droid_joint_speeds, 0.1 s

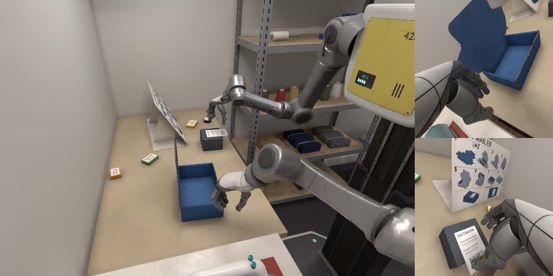R joints -4 20 10 115 -8 -92 52, 444 -537 169, -1 0 -100, 51 -86 -1, 72, tips 11 7 134, 25 95 135, 6 95 135, -11 95 132. L joints 47 41 -78 113 24 -56 54, 559 31 170, 0 0 -100, -77 63 0, 27, tips 15 -29 134, 24 -72 136, 7 -73 135, -12 -73 131. Torso joints 913. Base. Camera 749 494 700, -20 -83 -51, -97 24 0

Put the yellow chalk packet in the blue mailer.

[-0.02, -0.01, 0.01, 0.04, 0.00, -0.01, 0.00, 0.31, 0.000, 0.000, 0.000, 0.000, 0.000, 0.000, 0.000, 0.000, 0.000, 0.000, 0.000, 0.000, -0.01, 0.02, 0.00, 0.04, -0.03, -0.02, 0.02, 0.74, 0.000, 0.000, 0.000, 0.000, 0.000, 0.000, 0.000, 0.000, 0.000, 0.000, 0.000, 0.000, 0.000, 0.100, -0.058, 0.45]
